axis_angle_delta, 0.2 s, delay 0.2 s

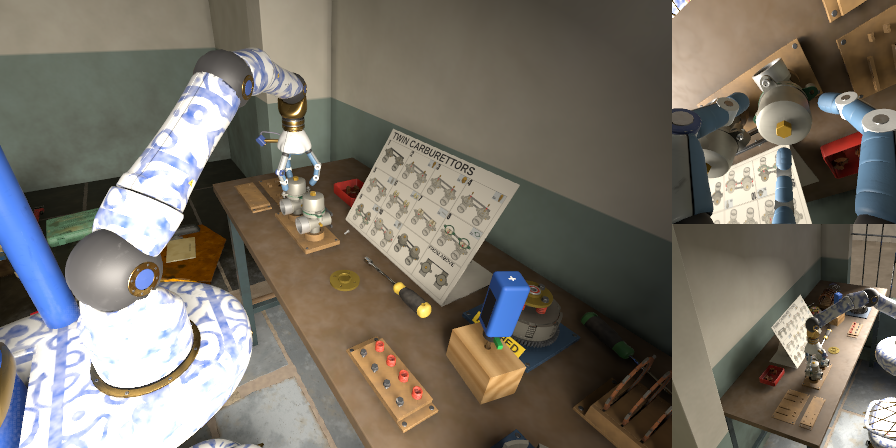R 502 392 975, 0 0 -100, 88 47 0, 76, tips 0 -46 146, 40 23 146, -39 23 146. Base. Camera 118 -483 1410, 44 73 -52, 86 -50 2

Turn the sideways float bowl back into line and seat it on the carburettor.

position: 0.0 0.0 -1.5; gripper: 7.6; thumb: 0.0 0.0 0.0; index: 0.1 0.0 0.0; middle: 0.0 0.0 0.0
base: 0.0 0.0 0.0
